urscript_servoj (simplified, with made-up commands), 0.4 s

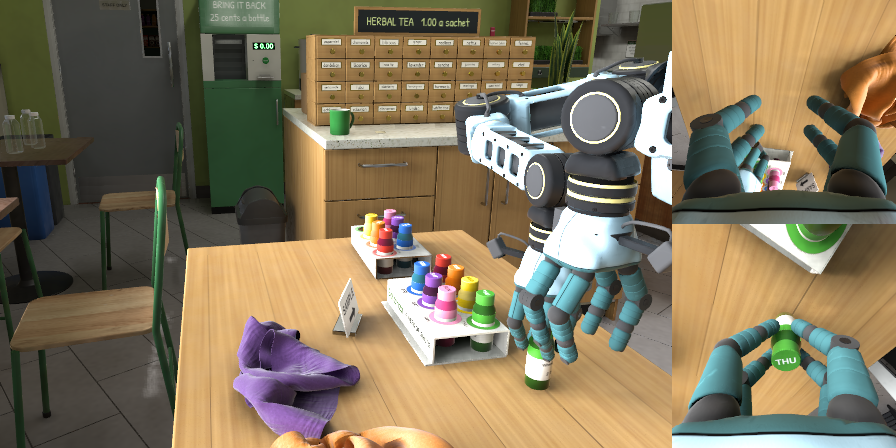R joints 80 13 -94 100 -101 86 57, 383 32 65, 0 0 -100, -86 -50 0, 11, tips 19 -12 131, 19 15 131, -19 17 131, -19 -13 132. L joints 92 51 -89 112 -88 92 71, 440 183 160, 0 0 -100, 98 18 0, 46, tips 19 31 131, 19 -31 131, -19 -31 131, -19 31 131. Torso joints 657. Base. Camera 788 638 436, -20 -94 -29, -98 20 0
right: servoj([1.3907, 0.2267, -1.6370, 1.7430, -1.7682, 1.4952, 1.0029])
right: rq_move(230)
right: set_thumb([0.019, -0.012, 0.131])
right: set_index([0.019, 0.015, 0.131])
right: set_middle([-0.019, 0.017, 0.131])
right: set_ring([-0.019, -0.013, 0.132])
left: servoj([1.6005, 0.8980, -1.5519, 1.9549, -1.5419, 1.6028, 1.2334])
left: rq_move(149)
left: set_thumb([0.019, 0.031, 0.131])
left: set_index([0.019, -0.031, 0.131])
left: set_middle([-0.019, -0.031, 0.131])
left: set_ring([-0.019, 0.031, 0.131])
set_torso([0.657])
set_base([0.000, 0.000, 0.0000])

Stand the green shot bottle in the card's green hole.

right: rq_move(255)
right: set_thumb([0.019, -0.003, 0.129])
right: set_index([0.019, 0.003, 0.127])
right: set_middle([-0.019, 0.005, 0.127])
right: set_ring([-0.019, -0.002, 0.127])
left: rq_move(150)
set_base([0.000, 0.000, 0.0004])
